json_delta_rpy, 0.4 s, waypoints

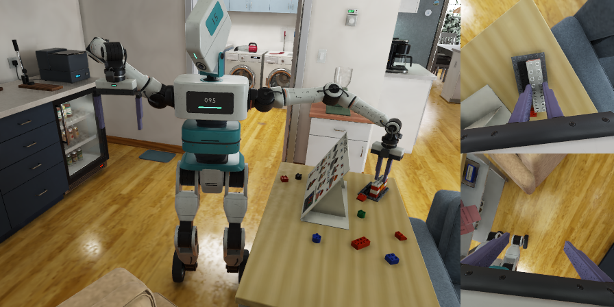R 407 -303 393, 0 0 -100, 0 -100 0, 128. L 149 804 82, -1 0 -100, 64 77 0, 25. Base. Camera 1543 114 812, -91 -1 -41, -3 100 3

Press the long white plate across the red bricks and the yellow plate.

{"right": {"position": {"x": 0.1, "y": -0.1, "z": 0.1}}, "left": {"position": {"x": 0.7, "y": -0.7, "z": 0.2}, "rotation": {"roll": 0.0, "pitch": 0.1, "yaw": 0.0}, "grip": 0.36}, "base": {"forward": 0.1, "left": -0.2, "turn_left": 0.0}}
